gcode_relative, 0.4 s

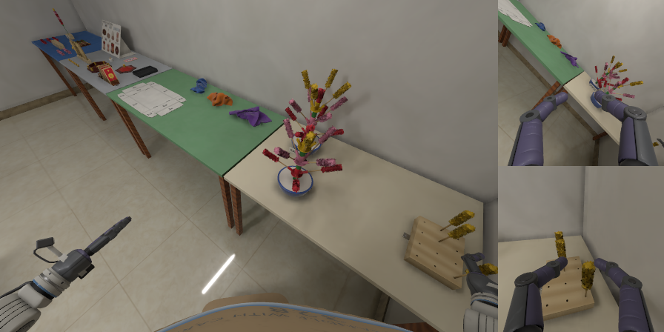R 155 -673 204, 50 -82 -26, -86 -51 -2, 41, tips 0 -29 146, 0 29 147. L 346 312 273, 83 -53 -16, -28 -65 70, 41, tips 0 29 146, 0 -29 147. Base. Head -6 49. Camera 88 -8 764, 66 -7 -75, -10 -99 0

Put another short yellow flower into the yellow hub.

T1 G91 G1 X-11.6 Y-4.5 Z-2.5 A-1.1 B0.1 C0.0 S41.2
T2 G91 G1 X0.0 Y0.0 Z0.0 A0.0 B0.0 C0.0 S41.0
